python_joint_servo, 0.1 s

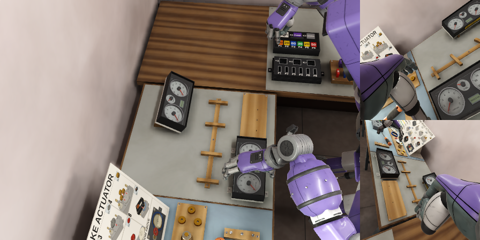R joints 106 70 -22 122 -72 97 -172, 402 -241 1022, 0 0 -100, 68 73 0, 0, tips 21 45 81, 17 48 125, 6 43 74, -10 40 66. L joints 128 78 -69 137 75 -85 60, 448 248 922, 0 -3 -100, -100 -3 0, 96, tips 15 21 118, 21 -115 118, 4 -116 120, -13 -115 116. Torso joints 255. Camera 472 863 1996, 17 -58 -80, -98 -20 -6
right.servo_j([1.855, 1.225, -0.381, 2.134, -1.251, 1.698, -3.006])
right.gripper.move(0.000)
right.move_thumb(0.021, 0.045, 0.081)
right.move_index(0.017, 0.048, 0.125)
right.move_middle(0.006, 0.043, 0.074)
right.move_ring(-0.010, 0.040, 0.066)
left.servo_j([2.232, 1.368, -1.203, 2.394, 1.311, -1.489, 1.054])
left.gripper.move(0.096)
left.move_thumb(0.015, 0.021, 0.118)
left.move_index(0.021, -0.115, 0.118)
left.move_middle(0.004, -0.116, 0.120)
left.move_ring(-0.013, -0.115, 0.116)
torso.move(0.255)

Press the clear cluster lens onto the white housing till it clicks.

finish()
